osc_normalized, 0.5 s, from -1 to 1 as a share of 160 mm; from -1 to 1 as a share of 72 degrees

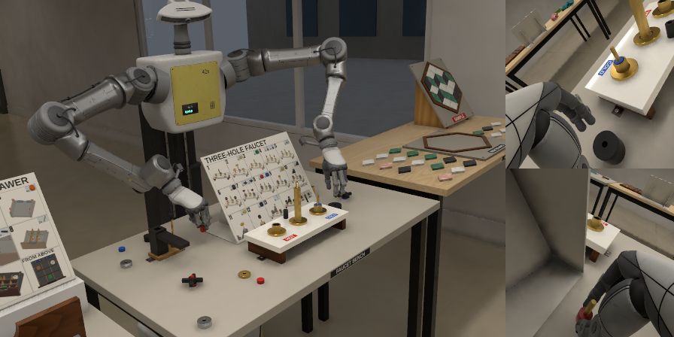R 437 -250 57, -5 25 -97, 98 21 0, 6, tips 16 34 134, 17 64 135, 7 48 73, -11 44 64. L 598 211 86, 0 0 -100, -91 41 0, 61, tips 12 -12 134, 25 -90 135, 7 -90 135, -11 -43 71. Base. Camera 1692 -1121 717, -72 63 -30, 67 74 -6

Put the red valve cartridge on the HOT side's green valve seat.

[0.382, -0.265, 0.489, 0.000, 0.000, 0.000, 1.00, 0.000, 0.000, 0.000, 0.000, 0.000, 0.000, 0.001, 0.008, -0.034, 0.000, 0.006, -0.017, 0.000, 0.000, 0.000, 0.000, 0.000, 0.000, -0.18, 0.000, 0.000, 0.000, 0.000, 0.000, 0.000, 0.000, 0.000, 0.000, 0.000, 0.000, 0.000, 0.000, 0.000, 0.000]
